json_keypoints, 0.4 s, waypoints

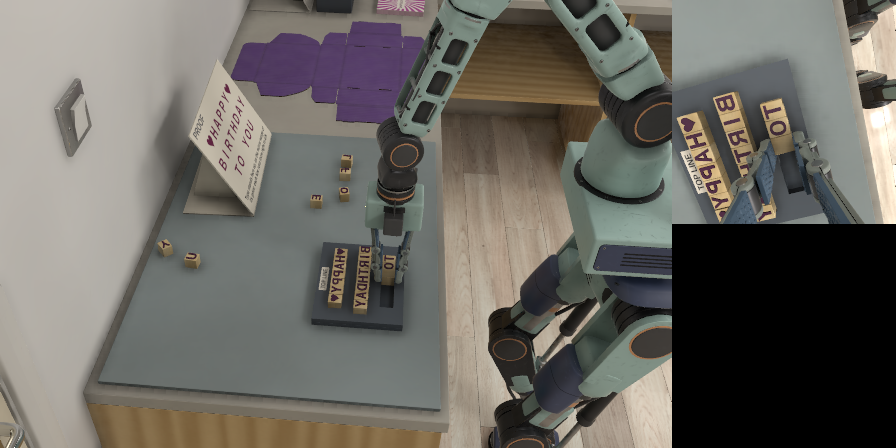R 414 84 852, 1 0 -100, -100 1 -1, 23. Base. Camera 437 1048 1793, 6 -75 -65, -100 -8 1
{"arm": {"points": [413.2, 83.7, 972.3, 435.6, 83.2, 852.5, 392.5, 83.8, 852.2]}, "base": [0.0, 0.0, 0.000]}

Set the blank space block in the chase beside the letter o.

{"arm": {"points": [413.1, 83.4, 970.4, 440.6, 82.9, 850.6, 387.4, 83.6, 850.2]}, "base": [-0.1, 0.2, 0.000]}
